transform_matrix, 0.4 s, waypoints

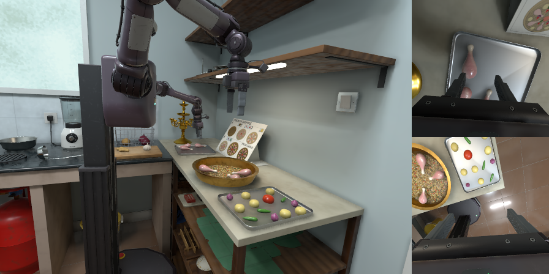R 420 -290 374, 0 0 -100, 0 -100 0, 110. L 439 632 106, 15 3 -99, 22 -98 1, 59. Base. Camera 203 -962 410, 18 97 -19, 98 -17 5
right matrix: 1.000 0.000 -0.002 0.420 0.000 -1.000 -0.001 -0.290 -0.002 0.001 -1.000 0.374; gripper: 0.110
left matrix: 0.965 0.216 0.147 0.439 0.214 -0.976 0.027 0.632 0.150 0.005 -0.989 0.106; gripper: 0.059
base: 0.000 0.000 0.000

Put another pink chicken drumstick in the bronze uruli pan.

right matrix: 1.000 0.000 -0.001 0.421 0.000 -1.000 0.000 -0.290 -0.001 0.000 -1.000 0.374
left matrix: 0.960 0.240 0.148 0.431 0.237 -0.971 0.036 0.665 0.152 0.000 -0.988 0.075
